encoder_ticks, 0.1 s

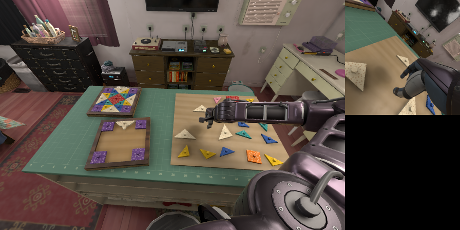R joints 82 90 -107 128 35 -61 84, 387 -365 930, 0 0 -100, 89 -46 0, 17, tips 13 19 105, 13 60 105, 6 37 62, -8 34 55, -18 33 50. Torso joints 701. Base. Head -28 48. Camera 114 -35 1421, 60 -31 -74, -47 -88 0
2979,3073,836,3500,2452,1353,3003,17,13,19,105,13,60,105,6,37,62,-8,34,55,-18,33,50,701,0,0,2048,1730,2593

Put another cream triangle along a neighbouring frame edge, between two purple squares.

2956,3166,834,3480,2449,1426,2963,17,13,19,105,12,60,105,6,37,61,-8,34,55,-18,32,50,701,0,0,2048,1731,2593
